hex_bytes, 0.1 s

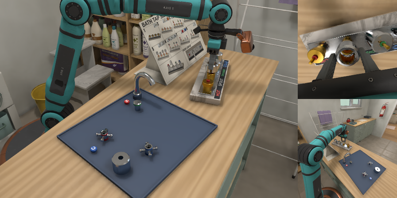R 265 538 1023, 0 100 0, 33 0 94, 53. Base. Camera 652, -1 58 82, 100 1 0

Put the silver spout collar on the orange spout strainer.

7F98008478008008009B0800800800
